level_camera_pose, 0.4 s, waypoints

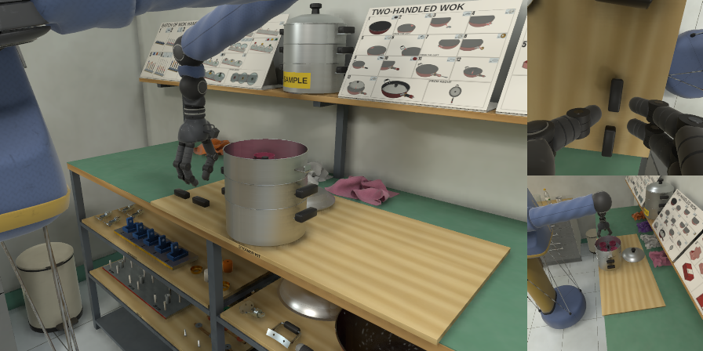R -196 371 1140, 0 100 0, -64 0 -77, 33, tips 0 -29 177, 15 27 178, -15 27 178. Camera 473, 0 31 95, 100 0 0
R451593535500600500436500423033t500500500i500500500m500500500

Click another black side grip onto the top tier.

R443593543500600500503500400070t500482500i500519500m500519500
